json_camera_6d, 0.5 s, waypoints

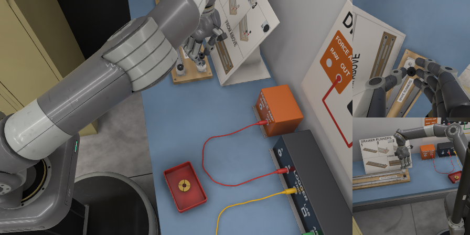R 90 -227 963, 4 52 85, -84 48 -25, 21, tips 0 -23 176, 30 18 177, 0 21 178, -30 18 177. Camera 820, -5 -51 -86
{"arm": {"position": [0.090, -0.227, 0.963], "rotation": [0.538, 0.708, -0.457, -0.842, 0.478, -0.251], "gripper": 0.021, "thumb": [0.000, -0.023, 0.176], "index": [0.030, 0.018, 0.177], "middle": [0.000, 0.021, 0.178], "ring": [-0.030, 0.018, 0.177]}}

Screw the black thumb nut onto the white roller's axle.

{"arm": {"position": [0.091, -0.229, 0.968], "rotation": [0.539, 0.708, -0.456, -0.841, 0.482, -0.245], "gripper": 0.005, "thumb": [0.000, -0.017, 0.175], "index": [0.030, 0.017, 0.177], "middle": [0.000, 0.015, 0.176], "ring": [-0.030, 0.016, 0.177]}}
